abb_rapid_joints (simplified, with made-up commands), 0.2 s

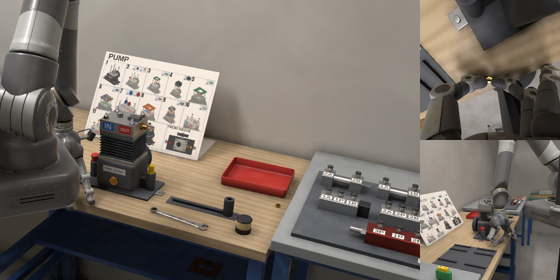R joints -54 30 7 142 -24 11 157, 218 281 791, 0 -1 -100, 19 -98 1, 5, tips 0 -17 158, 30 110 169, 0 12 160, -30 101 174. Torso joints 747. Base. Camera -183 -1186 1596, 47 79 -39, 88 -47 9
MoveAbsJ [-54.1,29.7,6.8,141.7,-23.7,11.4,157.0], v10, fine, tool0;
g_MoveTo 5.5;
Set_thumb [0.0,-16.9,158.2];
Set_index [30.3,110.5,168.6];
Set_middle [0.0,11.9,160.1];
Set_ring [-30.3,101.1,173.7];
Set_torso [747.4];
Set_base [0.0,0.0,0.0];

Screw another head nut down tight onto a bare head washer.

MoveAbsJ [-51.2,25.0,9.6,142.5,-20.6,15.7,151.6], v150, fine, tool0;
g_MoveTo 0.0;
Set_thumb [0.0,-12.0,155.0];
Set_index [30.3,106.3,171.1];
Set_middle [0.0,4.5,156.5];
Set_ring [-30.3,97.9,175.1];
Set_base [-0.1,0.0,0.0];
